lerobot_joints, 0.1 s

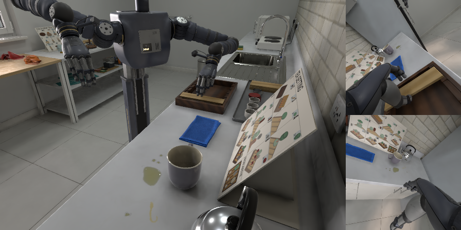R joints 34 123 -31 129 101 -45 26, 388 -412 1125, 0 0 -100, 100 0 0, 96, tips 15 -12 123, 21 106 124, 4 106 125, -13 107 122, -28 104 102. L joints 61 55 -70 125 67 -49 9, 450 83 974, 9 -15 -98, -50 85 -18, 47, tips 14 -15 125, 24 -78 125, 6 -78 126, -10 -41 66, -22 -40 59. Torso joints 716. Base. Camera 1137 -576 1364, -71 51 -48, 58 82 0
{"right_j1.pos": 34.3, "right_j2.pos": 123.2, "right_j3.pos": -30.7, "right_j4.pos": 129.1, "right_j5.pos": 100.6, "right_j6.pos": -45.0, "right_j7.pos": 26.1, "right_grip.pos": 100, "right_thumb_x.pos": 14.9, "right_thumb_y.pos": -12.0, "right_thumb_z.pos": 123.1, "right_index_x.pos": 21.1, "right_index_y.pos": 105.6, "right_index_z.pos": 124.2, "right_middle_x.pos": 3.9, "right_middle_y.pos": 106.3, "right_middle_z.pos": 125.3, "right_ring_x.pos": -12.5, "right_ring_y.pos": 106.7, "right_ring_z.pos": 121.6, "right_little_x.pos": -28.2, "right_little_y.pos": 104.4, "right_little_z.pos": 102.2, "left_j1.pos": 60.7, "left_j2.pos": 55.0, "left_j3.pos": -69.8, "left_j4.pos": 125.2, "left_j5.pos": 67.3, "left_j6.pos": -49.1, "left_j7.pos": 9.1, "left_grip.pos": 49, "left_thumb_x.pos": 14.5, "left_thumb_y.pos": -15.5, "left_thumb_z.pos": 124.8, "left_index_x.pos": 24.2, "left_index_y.pos": -78.1, "left_index_z.pos": 125.5, "left_middle_x.pos": 6.3, "left_middle_y.pos": -77.7, "left_middle_z.pos": 125.7, "left_ring_x.pos": -9.8, "left_ring_y.pos": -40.6, "left_ring_z.pos": 65.6, "left_little_x.pos": -21.8, "left_little_y.pos": -39.5, "left_little_z.pos": 59.3, "t1.pos": 715.6, "forward.pos": 0.0, "left.pos": 0.0, "turn_left.pos": 0.0}

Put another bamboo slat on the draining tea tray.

{"right_j1.pos": 34.3, "right_j2.pos": 123.2, "right_j3.pos": -30.6, "right_j4.pos": 129.1, "right_j5.pos": 100.6, "right_j6.pos": -45.0, "right_j7.pos": 26.2, "right_grip.pos": 100, "right_thumb_x.pos": 14.9, "right_thumb_y.pos": -12.0, "right_thumb_z.pos": 123.1, "right_index_x.pos": 21.1, "right_index_y.pos": 105.6, "right_index_z.pos": 124.3, "right_middle_x.pos": 3.9, "right_middle_y.pos": 106.3, "right_middle_z.pos": 125.3, "right_ring_x.pos": -12.6, "right_ring_y.pos": 106.7, "right_ring_z.pos": 121.6, "right_little_x.pos": -28.2, "right_little_y.pos": 104.3, "right_little_z.pos": 102.2, "left_j1.pos": 60.6, "left_j2.pos": 55.6, "left_j3.pos": -69.7, "left_j4.pos": 125.7, "left_j5.pos": 67.6, "left_j6.pos": -49.0, "left_j7.pos": 9.0, "left_grip.pos": 49, "left_thumb_x.pos": 14.6, "left_thumb_y.pos": -15.6, "left_thumb_z.pos": 124.8, "left_index_x.pos": 24.1, "left_index_y.pos": -77.3, "left_index_z.pos": 125.6, "left_middle_x.pos": 6.3, "left_middle_y.pos": -78.2, "left_middle_z.pos": 125.6, "left_ring_x.pos": -9.8, "left_ring_y.pos": -40.6, "left_ring_z.pos": 64.9, "left_little_x.pos": -21.6, "left_little_y.pos": -39.5, "left_little_z.pos": 59.5, "t1.pos": 715.6, "forward.pos": 0.2, "left.pos": 0.0, "turn_left.pos": 0.0}
